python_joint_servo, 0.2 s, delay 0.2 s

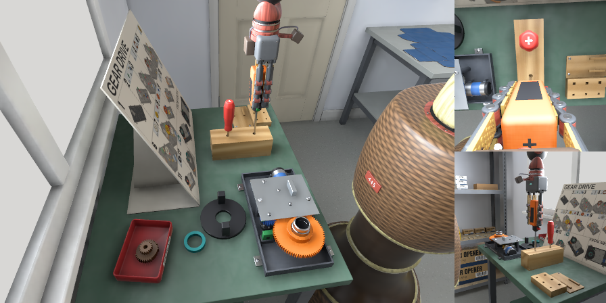R joints 29 8 36 100 0 36 -27, 466 -244 202, 0 0 -100, -5 -100 0, 41. Torso joints 259. Base. Camera 685 394 617, -15 -71 -69, -98 19 2
arm.servo_j([0.514, 0.144, 0.621, 1.739, 0.004, 0.636, -0.472])
arm.gripper.move(0.041)
torso.move(0.259)
base.move(0.000, 0.000, 0.000)

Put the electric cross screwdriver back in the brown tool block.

arm.servo_j([0.515, 0.154, 0.631, 1.740, 0.005, 0.614, -0.473])
arm.gripper.move(0.032)
